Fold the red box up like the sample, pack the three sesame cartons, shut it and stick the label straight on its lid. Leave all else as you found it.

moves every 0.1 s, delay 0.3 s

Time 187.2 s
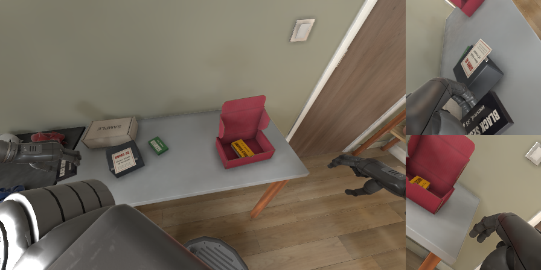C547 R610614305485595528477469592070t515504624i524589626m506589625r490541567l479539559e628578193 L377614318489597520411500453052t516488625i524421625m506422625r490458556l478458551e389597239 E531545

L554501508500501499500
L555501509
L556500509500501500500t499488498m500508498r500499500
L556500510
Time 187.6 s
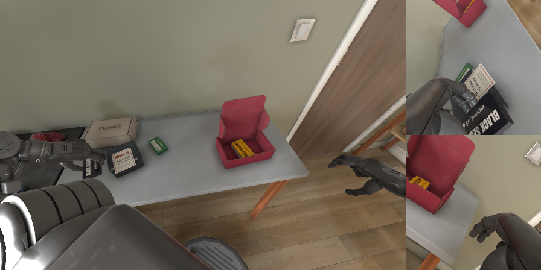C547 R610614305485595528477469592070t515504624i524589626m506589625r490541567l479539559e628577193 L399614319490597520411500455052t516488625i524421625m506422625r490458556l478458551e394602236 E531545

L554501510
L553501511
L554501511500501499500
L554502514e501506536
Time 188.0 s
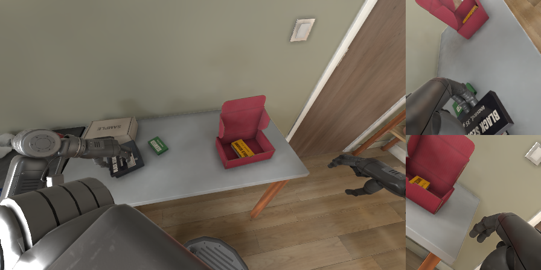C547 R610614305485595528477469592070t515504624i524589626m506589625r490541567l479539559e628577193 L422615323489597520410499456052t515488624i524421625m506422625r490457556l478458551e395605241 E531545

L551503518
L550502519
L553502517
L555501513e511502552
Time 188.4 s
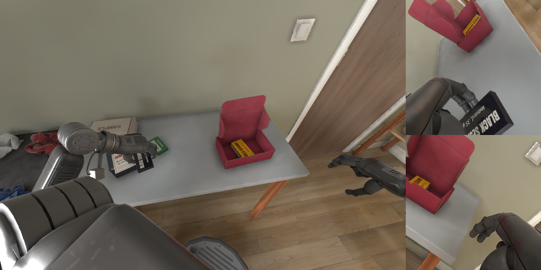C547 R610614305485595528477469592070t515504624i524589626m506589625r490541567l479539559e628577193 L444616328490598519410499456052t515488624i524421625m506422625r490457556l478458551e395608253 E531545

L556500508501501500500e518503552
L555499506e525505551
L554499507e533507548
L553500510e542511543
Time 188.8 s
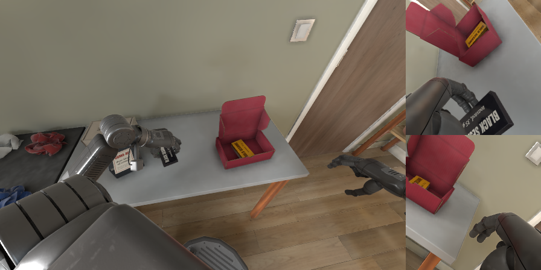C547 R610614305485595528477469592070t515504624i524589626m506589625r490541567l479539559e628578193 L465617334490598519410499456052t515488624i524421625m506422625r490457556l478458551e397608274 E531545

L554501512e549513538
L554501513500501499500e552513532
L555500513
L553500512
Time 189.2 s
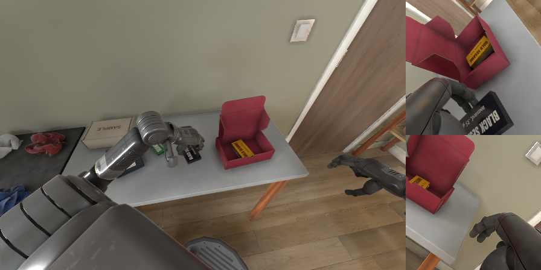C547 R610614305485595528477469592070t515504624i524589626m506589625r490541567l479539559e628578193 L488617337490597520410499457052t515488624i524421625m506422625r490457556l478458551e410611294 E531545

L551501512
L551501512t501487499
L552501513
L553501513
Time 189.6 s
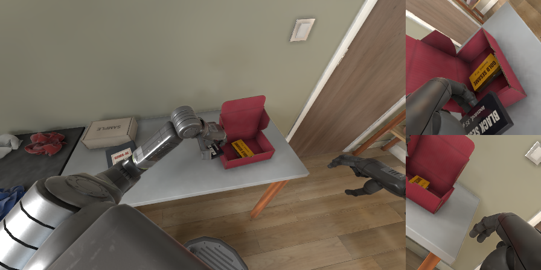C547 R610614305485595528477469592070t515504624i524589626m506589625r490541567l479539559e628577193 L510618343490597520409499457052t515488624i524421625m506422625r490457556l478458551e431614306 E531545

L555501513
L543500510
L521499505
hold
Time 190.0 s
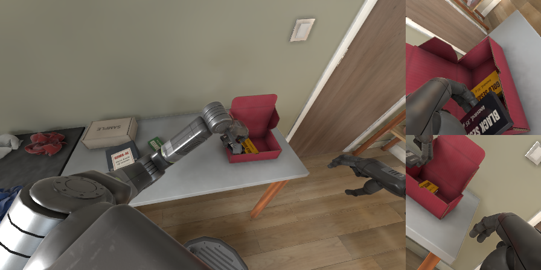C547 R610614305485595528477469592070t515504624i524589626m506589625r490541567l479539559e627577193 L531619348490597520410499457052t515488624i524421625m506422625r490457556l478458551e452614312 E531545

L497499500
hold
hold
L499499500500501500500
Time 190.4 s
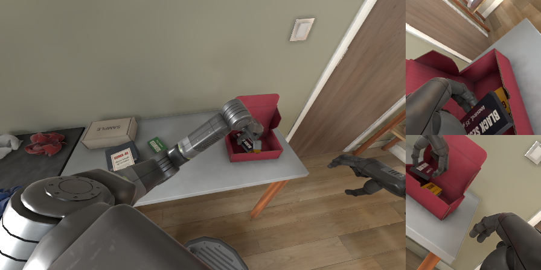C547 R610614305484595528477469592070t515504624i524589626m506589625r490541567l479539559e627577193 L543619351490597520409500458052t515488624i524421625m506422625r490457556l478458551e461612314 E531545

L507502505500503500500
L521507514500508500500
L527515517500511499500
L521525514500512499500
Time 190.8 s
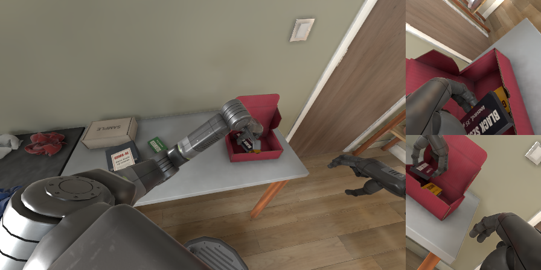C547 R610614305485595528477469592070t515504624i524589626m506589625r490541567l479539559e627577193 L543619351490597520409500458052t515488624i524421625m506422625r490457556l478458551e461612314 E531545

L510528507500509499500
L502522502
L499512500
L499504500501500500500
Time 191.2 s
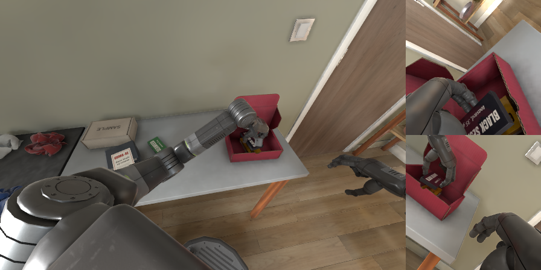C547 R610614305485595528477469592070t515504624i524589626m506589625r490541567l479539559e627577192 L552625357493598521404500470052t515488624i524421625m506422625r490457556l478458551e466609315 E531545

hold
L499499499
hold
R497497502t500503500i500499500m500497500 L498496499t499491500i500503500m500506499
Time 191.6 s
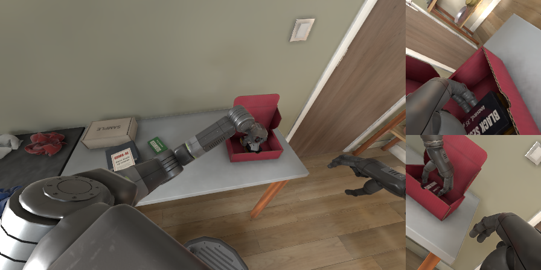C547 R610614305485595528477469592070t515504624i524589626m506589625r490541567l479539559e627577192 L553632358494597522403500474052t515488624i524421625m506422625r490457556l478458551e465611314 E531545

R488490516500501499500t500508500i500493500m500492500 L499480498t500497500i500501500m500502500
R477483532499502499500t500512500i500490500m500488500 L497464495t500501500i500499500m500499500
R471477541499502499500t500512500i500490500m500488500 L488460486499501499500i500498500m500499500
R470476541499502499500t500511500i500489500m500488500 L475468478499501498500t500501500i500498500m500498500
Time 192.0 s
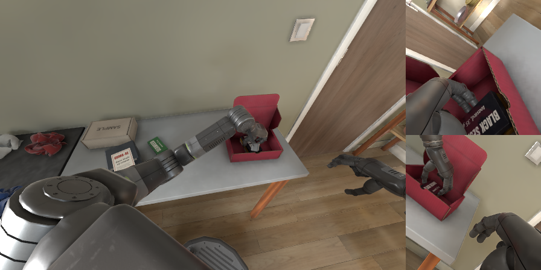C547 R609614306485595528477469592068t515505624i524589626m506588625r490541567l479539559e627578193 L553631358494597522403500474052t515489624i524421625m506422625r490457556l478458551e465611314 E531545

R469475539499502499500t500510500i500488500m500488500 L462480472499501497500t500502500i500497500m500498500
R468475537499502498500t500509500i500487500m500489500 L454491472498501497500t500505500i500494500m500493500r500501501l500501501
R468474537499502498500t500509500i500493500m500495500 L448498477498502498500t500506500i500492500m500491500r500500503
R468474536500502499500t500503500i500495500m500497500 L446502484498502498500t500504500r500501504l501502505e450509485
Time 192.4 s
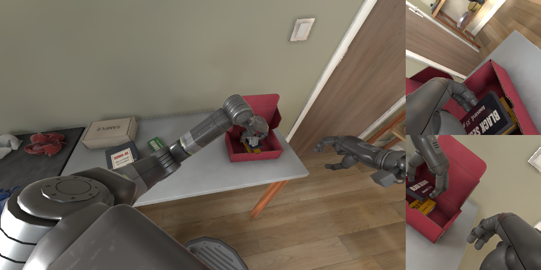C547 R598605322486595527479471593040t515519624i524575626m506573625r490541567l479539559e626580209 L547617351497598522403502475056t515491624i524419626m506420626r490457556l478458551e463609316 E531545

R467472535500502499500t500504500 L444503493498502498500r500503504l500501504e447505483
R467471532499502499500t500503499i500496499m500497499r500500499 L446504503497502498500r500502506l501502504
R467468529499502499500t500502500i500500499m500499500 L456504518494503497500l500501505
R467467527499502499500 L468505531489504495500
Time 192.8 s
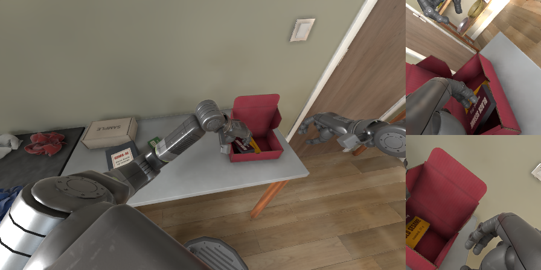C547 R585595337489596526481472594023t515527625i524565626m506565626r490541567l479539559e622578229 L527616343501598520403505477069t515496624i524411626m506411626r490458559l479460554e445613311 E531545

R467466527500502498500e480476539 L479505543486505494500r500500502
R467468527500502499500e477474538 L486505551485505494500
R465472528499503499500 L491507553485505494500r500500501
R464477530499503499500 L498510550485504494500
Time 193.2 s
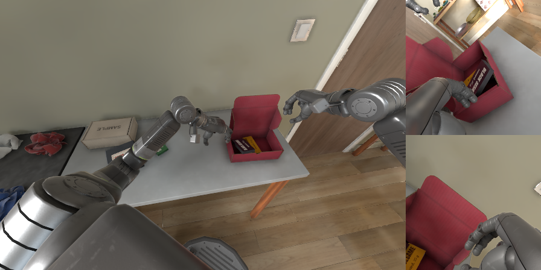C547 R572583349491597524483475595020t515529624i524564625m506564625r490541566l479539559e615572247 L511619351507599509402509481070t515496624i524411626m506411626r490460565l478461559e428612308 E531545

R462487533499503498500 L513516542487501495500
R464496535499504498500 L529519534490499496500
R471508531499504497500 L542519522494498497500
R478516524499504498500e469490520 L550515514496498498500
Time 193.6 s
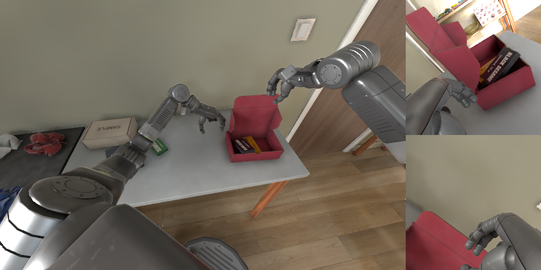C547 R557572362494597523486476596020t515529625i524565625m506564626r490541566l479539559e604562262 L508622371516598486402514485070t515496624i524411626m506411626r490460566l478461559e434606316 E531545

R489525512499503499500e486496508 L554510505498499499500
R497526503e497505501 L553506500
R501519498 L540508492
L522509488
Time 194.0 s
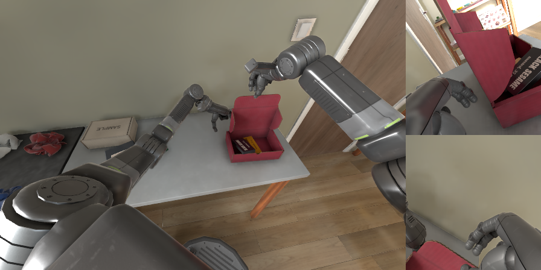C548 R546577373498598520491480597020t515529625i524565625m506564626r490541566l479539559e588557273 L526629380521595477403517482070t515496624i524411626m506411626r490460566l478461560e452601323 E531545

L508506490
hold
R500499499
hold
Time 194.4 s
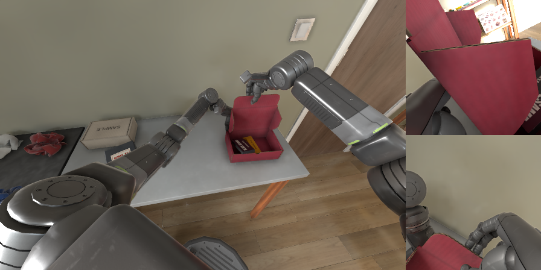C547 R545583374498598520492479598020t515529625i524565625m506564626r490541566l479539559e587559273 L539633378521595477403517482070t515496624i524411626m506411626r490460566l478461560e463600323 E531545

hold
hold
hold
R501498497 L499499498
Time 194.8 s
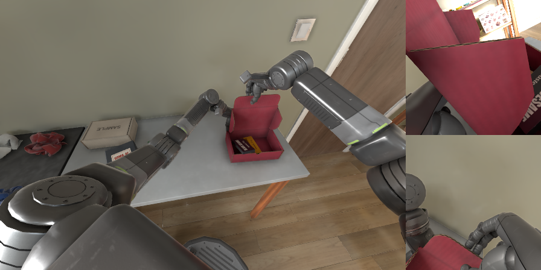C547 R545583374498598520491479597020t515529625i524565625m506564626r490541566l479539559e587559273 L540633377521595477403517482070t515496624i524411626m506411626r490460566l478461560e464601323 E531545

R502498497 L499499497
hold
R501499498
hold
hold
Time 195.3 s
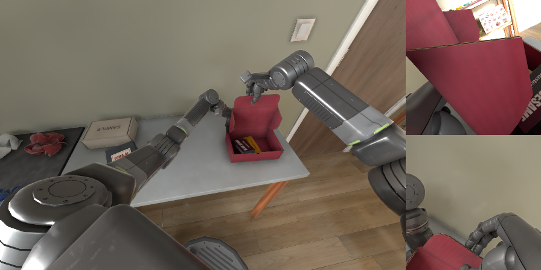C547 R546583374498598520491479597020t515529625i524565625m506564626r490541566l479539559e588559273 L539634377521595477403517482070t515496624i524411626m506411626r490460566l478461560e463601323 E531545

R505483498 L486492506t500499500i500501500m500501500
R511470498 L471487513
R522468500 L457487511
R528481500 L452492500
R523490500 L450490492502500502500
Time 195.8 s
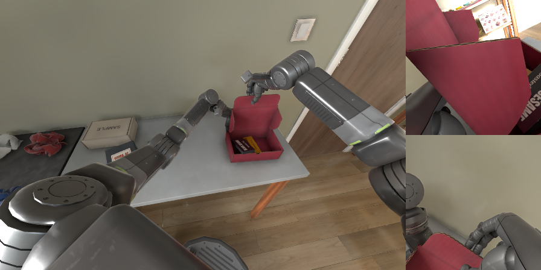C547 R546582373498598520491480598020t515529625i524565625m506564626r490541566l479539559e588558273 L538633378521595477403517482070t515496624i524411626m506411626r490460566l478461560e462601323 E531545

L453485485505501503500
L459481476507502503500
R500499498 L467480467508502503500
L483481458510503504500
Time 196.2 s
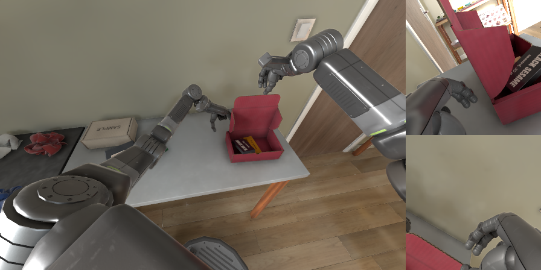C547 R556573374498598520492480598020t515529625i524565625m506564626r490541566l479539559e591553272 L519629380521595478403517482069t515495624i524412626m506412626r490460566l478461560e449602322 E531545

L498484452512504506500
L510488449513505506500
L515490448513505506500e492509487
L517492454514505506500e499508491
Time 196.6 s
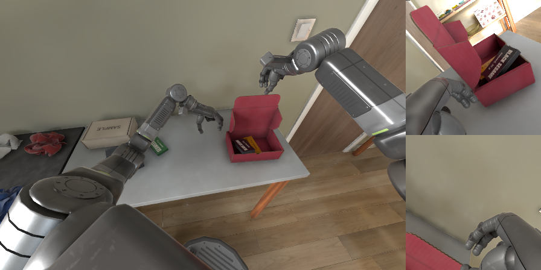C547 R556573374498598520491479597020t515529625i524565625m506564626r490541566l479539559e591553272 L505621368515598490402514487069t515495624i524412626m506412626r490460566l478461560e432606315 E531545

L521494462514504506500e508506498
L529496479508498506500e524504507
L538499494501490507500
L546500503498486506500
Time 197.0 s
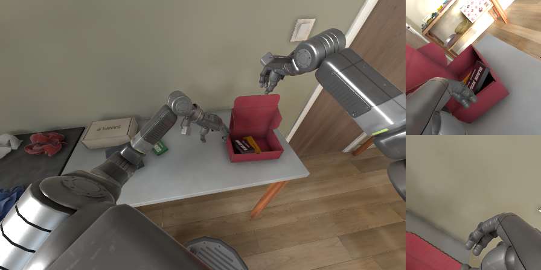C547 R556573374498598520491479597020t515529625i524565625m506564626r490541566l479539559e591554272 L510617349506599509400507495069t515495624i524412626m506412626r490460566l478461560e427609310 E531545

L552501504498487506500
L553502504498488505500
L549502504499490504500
L531502502500494502500
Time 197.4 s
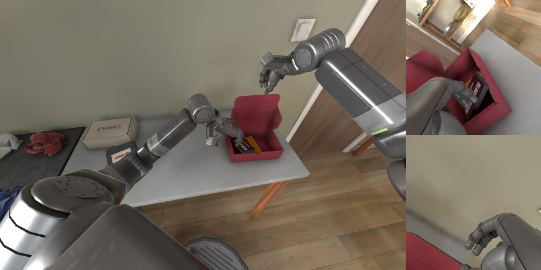C547 R556573374498598520491480598020t515529625i524565625m506564626r490541566l479539559e591553272 L524617345496599514401498485069t515495624i524412626m506412626r490460566l478461560e442610314 E531545

L512500500
hold
hold
R500499499
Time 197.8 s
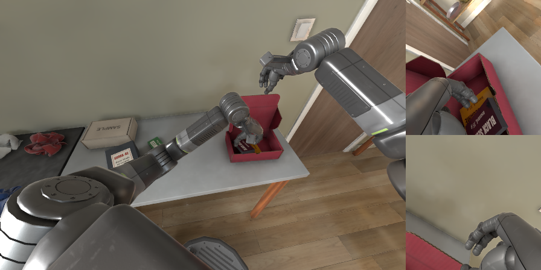C547 R556573374498598520491479597020t515529625i524565625m506564626r490541566l479539559e590553272 L542618347488599511404491472069t515495624i524412626m506412626r490460566l478461560e461608317 E531545

hold
hold
R500499499 L501500499
R500499499
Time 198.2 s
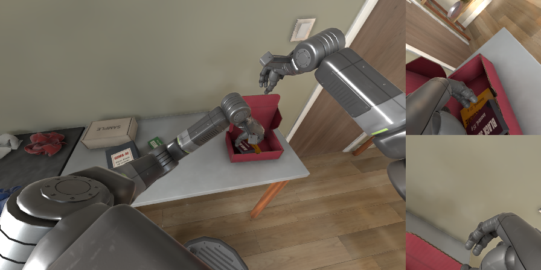C547 R556573374498598520491479597020t515529625i524565625m506564626r490541566l479539559e591553272 L542618347488599511404492472069t515495624i524412626m506412626r490460566l478461560e461608317 E531545

hold
L500499499
hold
L500499499500499500500
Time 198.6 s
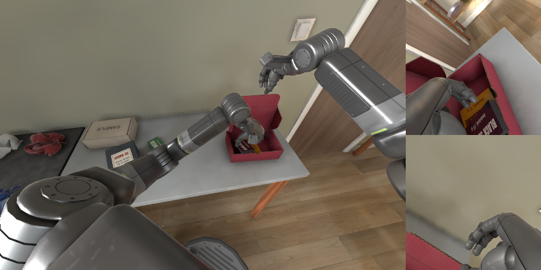C547 R556573375498598520491479597020t515529625i524565625m506564626r490541566l479539559e590553272 L543619347488599511404492472069t515495624i524412626m506412626r490460566l478461560e461608317 E531545

L499504501497499499500
L498514506493499497500
L497521507493499496500
L498521505496499497500
L499515501499500499500
hold
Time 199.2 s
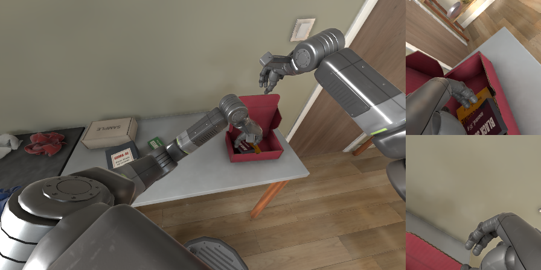C547 R556573375498598520491479597020t515529625i524565625m506564626r490541566l479539559e590553272 L542623349490599505405492471069t515495624i524412626m506412626r490460566l478461560e460609316 E531545

hold
hold
hold
hold
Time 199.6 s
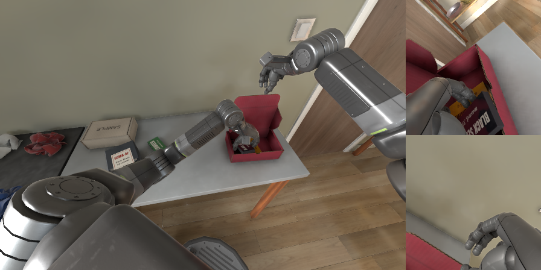C547 R556573375498598520491479597020t515529625i524565625m506564626r490541566l479539559e590553272 L542628349492600503405493471069t515495624i524412626m506412626r490460566l478461560e458611314 E531545

Lt500494500i500505500m500506500
Lt500488500i500511500m500511500
Lt500488500i500511500m500512500
Lt500489500i500512500m500512500
Lt500499500i500500499m500501499
Lt500493500i500500499m500501499r500500499l501500499
Lt501488499i499502499m500502498r500500497l501500497
